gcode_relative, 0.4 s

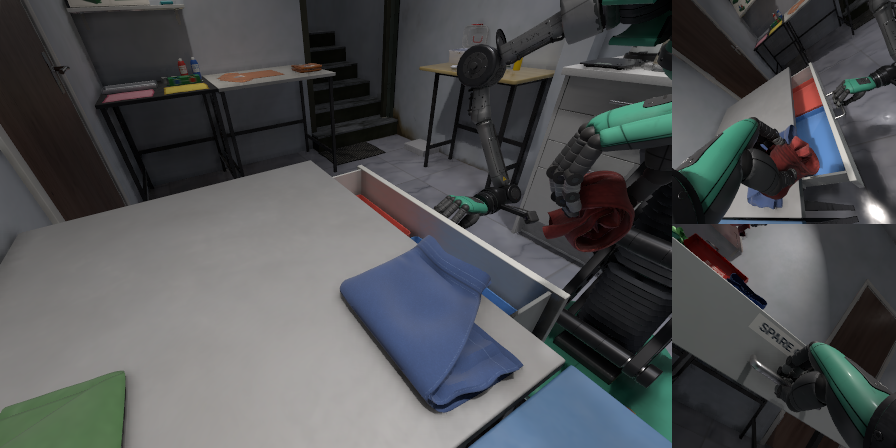R 382 -285 36, 79 -2 -62, 62 0 79, 0, tips 15 41 123, 23 53 125, 5 53 125, -12 58 121, -28 56 109. L 489 -8 300, 3 -6 -100, -29 95 -7, 20, tips 15 -28 125, 21 -63 126, 3 -62 125, -12 -57 122, -28 -57 109. Base. Camera 875 117 487, -37 -73 -57, -88 48 -5

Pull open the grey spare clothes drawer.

T1 G91 G1 X-38.0 Y0.5 Z-0.1
T2 G91 G1 X0.0 Y0.0 Z0.0 A0.0 B0.0 C0.0 S4.8
